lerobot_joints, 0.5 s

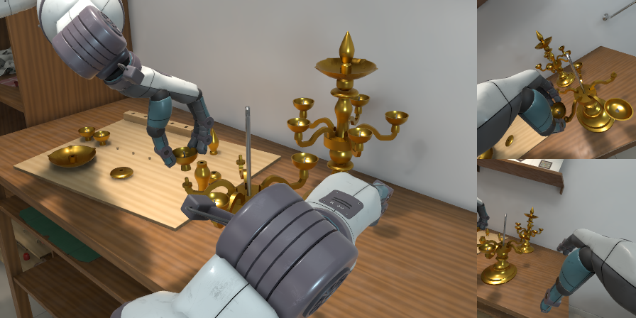R joints 28 44 34 112 85 -79 -9, 603 -499 277, 29 43 -86, 88 23 41, 119, tips 21 -14 152, 30 130 154, 6 130 155. L joints 122 20 -96 123 56 -100 117, 602 -96 258, 10 -3 -99, -96 -26 -9, 42, tips 22 -26 153, 34 -89 155, 9 -88 155. Torso joints 470. Base. Camera 236 -939 664, 44 79 -42, 87 -50 -3
{"right_j1.pos": 27.9, "right_j2.pos": 44.5, "right_j3.pos": 34.4, "right_j4.pos": 112.2, "right_j5.pos": 84.7, "right_j6.pos": -78.7, "right_j7.pos": -8.9, "right_grip.pos": 100, "right_thumb_x.pos": 21.3, "right_thumb_y.pos": -13.6, "right_thumb_z.pos": 151.9, "right_index_x.pos": 29.9, "right_index_y.pos": 129.6, "right_index_z.pos": 153.6, "right_middle_x.pos": 5.7, "right_middle_y.pos": 130.3, "right_middle_z.pos": 154.5, "left_j1.pos": 122.1, "left_j2.pos": 19.9, "left_j3.pos": -95.7, "left_j4.pos": 122.8, "left_j5.pos": 55.9, "left_j6.pos": -100.2, "left_j7.pos": 116.9, "left_grip.pos": 35, "left_thumb_x.pos": 21.6, "left_thumb_y.pos": -26.2, "left_thumb_z.pos": 153.2, "left_index_x.pos": 33.7, "left_index_y.pos": -88.5, "left_index_z.pos": 154.8, "left_middle_x.pos": 9.4, "left_middle_y.pos": -88.0, "left_middle_z.pos": 154.7, "t1.pos": 469.8, "forward.pos": 0.0, "left.pos": 0.0, "turn_left.pos": 0.0}

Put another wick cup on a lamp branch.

{"right_j1.pos": 27.9, "right_j2.pos": 44.4, "right_j3.pos": 34.4, "right_j4.pos": 112.2, "right_j5.pos": 84.8, "right_j6.pos": -78.7, "right_j7.pos": -8.9, "right_grip.pos": 100, "right_thumb_x.pos": 21.2, "right_thumb_y.pos": -13.5, "right_thumb_z.pos": 151.9, "right_index_x.pos": 30.0, "right_index_y.pos": 129.5, "right_index_z.pos": 153.6, "right_middle_x.pos": 5.7, "right_middle_y.pos": 130.2, "right_middle_z.pos": 154.5, "left_j1.pos": 121.1, "left_j2.pos": 19.8, "left_j3.pos": -96.6, "left_j4.pos": 122.9, "left_j5.pos": 54.4, "left_j6.pos": -99.7, "left_j7.pos": 117.5, "left_grip.pos": 22, "left_thumb_x.pos": 21.7, "left_thumb_y.pos": -37.6, "left_thumb_z.pos": 151.4, "left_index_x.pos": 33.2, "left_index_y.pos": -82.9, "left_index_z.pos": 153.9, "left_middle_x.pos": 9.2, "left_middle_y.pos": -81.5, "left_middle_z.pos": 152.8, "t1.pos": 469.4, "forward.pos": 0.0, "left.pos": 0.0, "turn_left.pos": 0.0}
